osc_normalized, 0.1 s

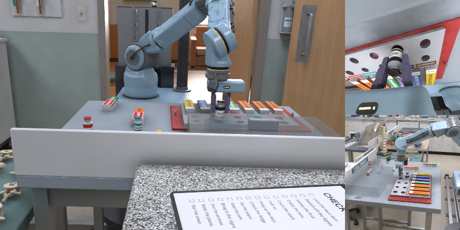R 561 268 920, 1 0 -100, -2 -100 0, 27. Base. Camera 1495 142 1189, -95 0 -30, -1 100 3

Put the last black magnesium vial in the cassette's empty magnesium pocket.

[0.006, 0.000, -0.012, 0.000, 0.000, 0.000, 0.30, 0.000, 0.000, 0.000]
